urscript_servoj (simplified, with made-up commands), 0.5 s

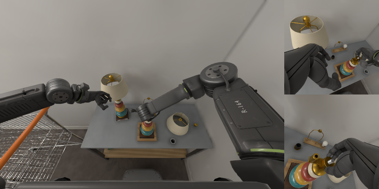R joints 94 12 -126 112 -130 81 -43, 454 -40 311, 0 0 -100, 91 -41 0, 20, tips 8 22 104, 21 54 105, 5 55 105, -9 35 47, -18 35 43. L joints 94 78 -100 132 88 -45 71, 411 163 472, -25 -64 -72, -95 3 31, 23, tips 13 -15 91, 14 -64 91, 5 -37 63, -8 -33 55, -18 -33 50. Torso joints 929. Base. Head 0 48. Camera 133 3 858, 67 0 -74, 0 -100 0
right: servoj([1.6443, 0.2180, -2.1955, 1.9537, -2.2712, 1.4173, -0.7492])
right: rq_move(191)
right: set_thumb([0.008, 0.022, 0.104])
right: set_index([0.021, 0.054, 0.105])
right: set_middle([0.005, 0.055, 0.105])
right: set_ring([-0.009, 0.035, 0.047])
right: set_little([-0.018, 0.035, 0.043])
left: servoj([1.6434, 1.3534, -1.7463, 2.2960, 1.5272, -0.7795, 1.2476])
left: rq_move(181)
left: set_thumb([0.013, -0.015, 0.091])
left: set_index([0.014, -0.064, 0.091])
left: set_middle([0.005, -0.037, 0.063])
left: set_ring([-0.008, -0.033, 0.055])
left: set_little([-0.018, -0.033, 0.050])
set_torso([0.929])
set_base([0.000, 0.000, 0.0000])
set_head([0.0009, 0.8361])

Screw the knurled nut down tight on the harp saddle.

right: servoj([1.6729, 0.1991, -2.2204, 1.9550, -2.2491, 1.3940, -0.7297])
right: rq_move(180)
right: set_thumb([0.008, 0.021, 0.104])
right: set_index([0.021, 0.055, 0.105])
right: set_middle([0.004, 0.058, 0.105])
left: servoj([1.6610, 1.3547, -1.7619, 2.2969, 1.5315, -0.7781, 1.2466])
left: rq_move(180)
left: set_little([-0.018, -0.033, 0.049])
set_torso([0.928])
set_base([0.000, 0.000, -0.0003])
